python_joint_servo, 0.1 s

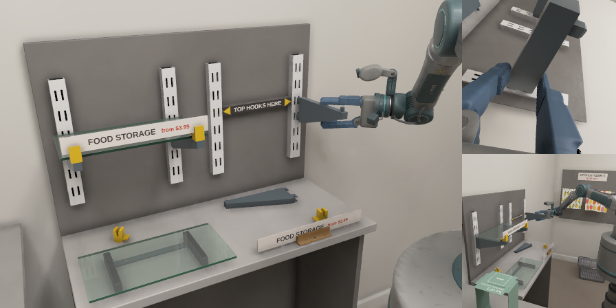R joints 14 70 63 92 87 -43, 782 71 292, 30 95 0, 1 0 100, 50. Torso joints 257. Base. Camera -379 381 602, 93 -3 -36, -5 -100 -2
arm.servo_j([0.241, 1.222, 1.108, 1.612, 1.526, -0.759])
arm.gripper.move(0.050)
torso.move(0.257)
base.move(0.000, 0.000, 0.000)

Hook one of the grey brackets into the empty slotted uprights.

arm.servo_j([0.238, 1.228, 1.097, 1.612, 1.528, -0.757])
arm.gripper.move(0.040)
